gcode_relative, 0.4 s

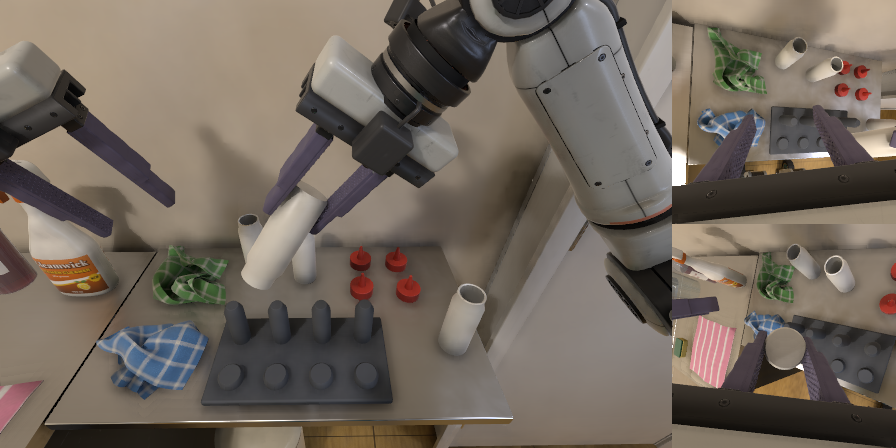R 441 44 1182, 20 57 -79, 9 -82 -57, 45. L 458 241 1172, 34 -29 -89, 19 -91 37, 76. Base. Head 0 37. Camera 157 0 1379, 80 0 -60, 0 -100 0

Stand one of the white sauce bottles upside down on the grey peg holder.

T1 G91 G1 X4.7 Y16.1 Z-11.0 A-10.4 B-7.4 C8.8 S39.4
T2 G91 G1 X14.0 Y32.9 Z-17.4 A13.3 B-4.9 C-6.2 S76.8
